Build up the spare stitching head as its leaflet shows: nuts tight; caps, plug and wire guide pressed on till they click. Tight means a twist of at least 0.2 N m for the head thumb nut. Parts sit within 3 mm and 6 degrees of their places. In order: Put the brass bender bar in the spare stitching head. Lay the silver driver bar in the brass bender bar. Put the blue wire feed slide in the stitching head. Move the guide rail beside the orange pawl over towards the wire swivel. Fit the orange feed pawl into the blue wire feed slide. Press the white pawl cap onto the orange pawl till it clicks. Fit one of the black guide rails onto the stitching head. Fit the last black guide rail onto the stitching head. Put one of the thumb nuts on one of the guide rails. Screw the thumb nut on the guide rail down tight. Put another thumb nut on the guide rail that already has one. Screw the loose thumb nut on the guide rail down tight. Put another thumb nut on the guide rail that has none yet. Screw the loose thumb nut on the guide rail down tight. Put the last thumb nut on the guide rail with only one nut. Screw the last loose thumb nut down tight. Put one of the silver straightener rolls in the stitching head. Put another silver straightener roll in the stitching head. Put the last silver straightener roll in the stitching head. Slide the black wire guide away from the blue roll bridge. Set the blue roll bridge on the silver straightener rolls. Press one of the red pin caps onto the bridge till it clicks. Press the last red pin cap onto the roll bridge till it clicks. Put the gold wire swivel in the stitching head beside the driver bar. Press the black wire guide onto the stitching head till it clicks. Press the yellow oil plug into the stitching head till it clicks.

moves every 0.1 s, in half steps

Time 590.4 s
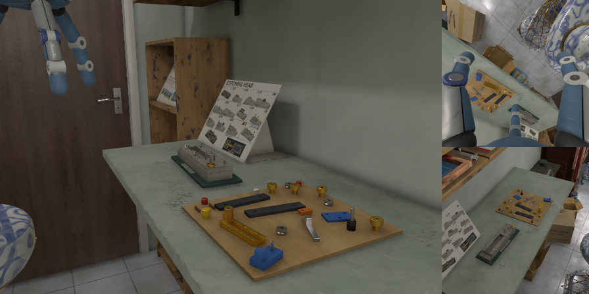C514 R445500367500600500439500580142t500418647i571541647m429541647e371457341

hold
R500494500
R500480500e500482500
R500464500e500464500
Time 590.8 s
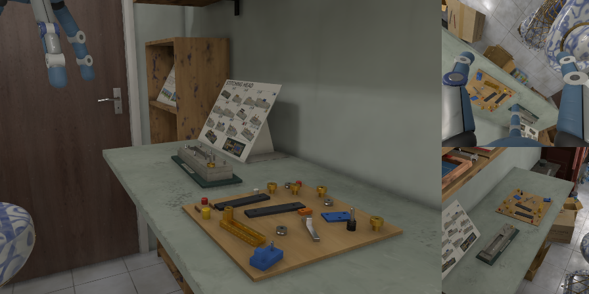C514 R445497367500600500439500579142t500418647i571541647m429541647e371456341

R500456500e500454500
R500460500e500456500
R500472500e499468498
R500488500
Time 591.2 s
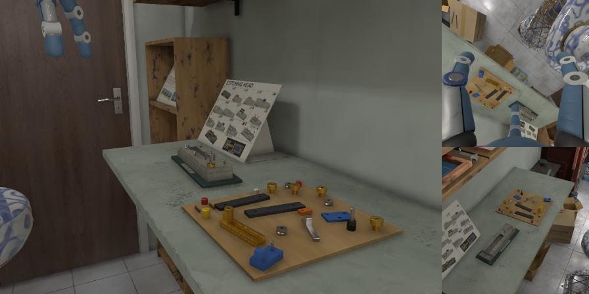C514 R445490367500600500439500579142t500418647i571541647m429541647e371447341

hold
hold
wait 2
R500498503
R499494508499502496500e493492510
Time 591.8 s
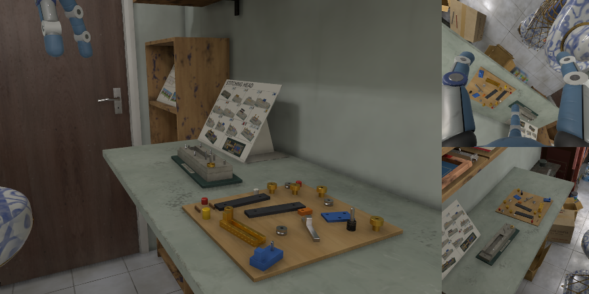C514 R445490368500600500439500579142t500418647i571541647m429541647e371447341

R500488517497506492500e482484526
R500484530496510488500e475474543
R502484543495514486500e470468560
R508488554495516486500e471464576
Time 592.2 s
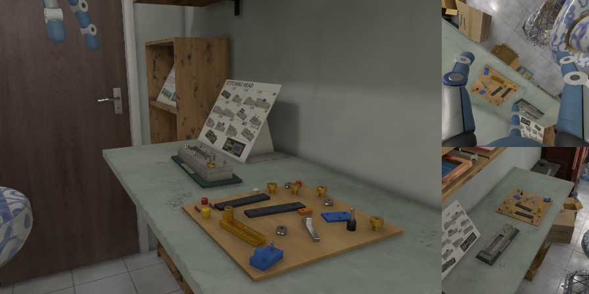C514 R446487374508600497445507583142t500418647i571541647m429541647e366442349

R515500564493518488500e479462590
R524518569493520488500e491464599
R534540569494520492500e506466602
R540562565498522497500e526472603
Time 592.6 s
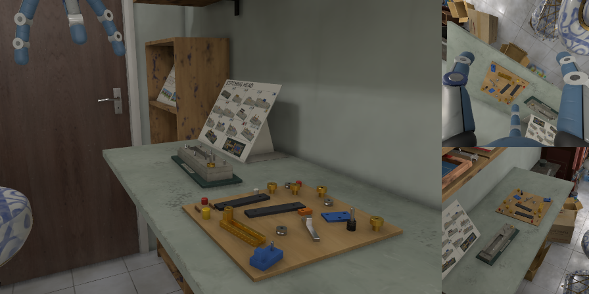C514 R451491387514598490458515590142t500418647i571541647m429541647e364434370

R546580558501522502500e543480595
R544596547505524504500e557488580
R539604536508524507500e566496563
R533604525510524507500e570500545
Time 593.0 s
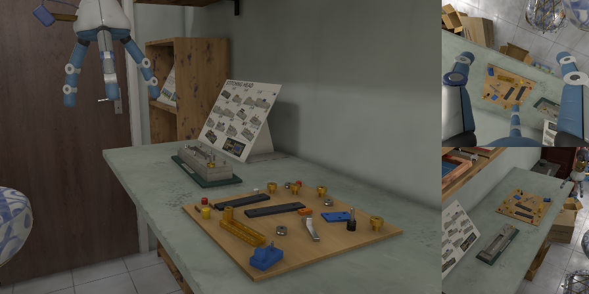C514 R460511398508599490474512596142t500418647i571541647m429541647e376431388

R525598517513524508500
R518586511513522508500
R510568507512518506500
R506548505508514504500e532506499
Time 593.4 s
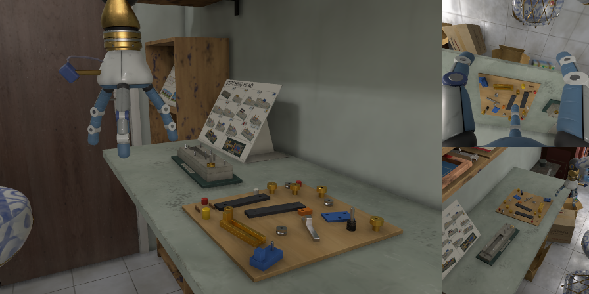C514 R464530401501600497490503599142t500418647i571541647m429541647e389432393

R501526502506508501500
R502510499
hold
hold
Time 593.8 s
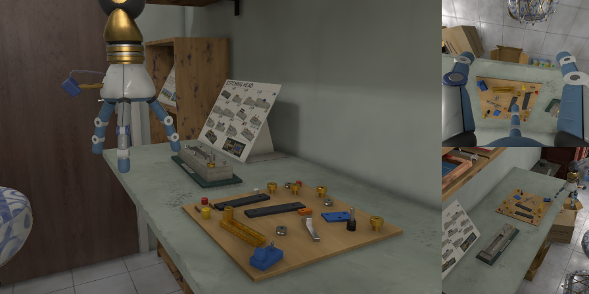C514 R464534401500600500493500600142t500418647i571541647m429541647e392433392

hold
hold
B504501498
B510502495
B517503492
